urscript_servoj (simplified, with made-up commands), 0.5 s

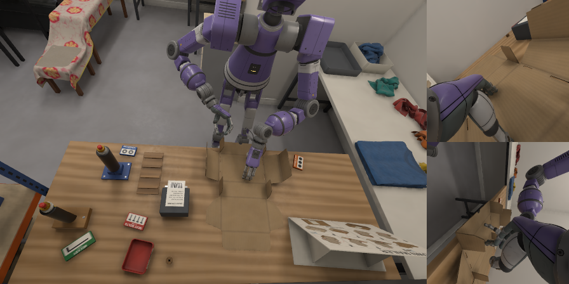R joints -10 46 -19 132 38 -22 -82, 334 -120 118, 85 6 -53, -7 100 0, 25, tips 15 27 123, 21 66 125, 4 68 125, -12 70 122. L joints 43 24 -60 96 3 -65 55, 462 35 15, 4 0 -100, -99 14 -4, 96, tips 15 13 122, 21 -105 125, 4 -106 125, -12 -107 122. Torso joints 496. Base. Camera 922 -210 937, -54 5 -84, -9 99 12
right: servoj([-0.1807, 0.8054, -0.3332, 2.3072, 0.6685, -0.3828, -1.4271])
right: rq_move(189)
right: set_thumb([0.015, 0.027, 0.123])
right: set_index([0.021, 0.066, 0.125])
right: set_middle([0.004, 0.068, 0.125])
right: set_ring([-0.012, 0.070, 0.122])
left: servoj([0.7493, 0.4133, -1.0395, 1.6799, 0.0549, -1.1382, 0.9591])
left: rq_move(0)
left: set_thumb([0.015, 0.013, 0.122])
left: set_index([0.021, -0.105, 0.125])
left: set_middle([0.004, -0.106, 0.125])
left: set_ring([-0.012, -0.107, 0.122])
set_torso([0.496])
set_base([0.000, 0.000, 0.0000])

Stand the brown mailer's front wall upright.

right: servoj([-0.0455, 0.8043, -0.5156, 2.0806, 0.7104, -0.2151, -1.4915])
right: rq_move(173)
right: set_thumb([0.015, 0.024, 0.125])
right: set_index([0.021, 0.069, 0.125])
right: set_middle([0.004, 0.070, 0.125])
left: servoj([0.7369, 0.4037, -1.0497, 1.6359, 0.0483, -1.1080, 0.9662])
left: rq_move(20)
left: set_thumb([0.019, 0.007, 0.124])
left: set_index([0.022, -0.106, 0.124])
left: set_middle([0.005, -0.099, 0.128])
left: set_ring([-0.012, -0.106, 0.122])
set_torso([0.495])
set_base([0.000, 0.000, -0.0002])
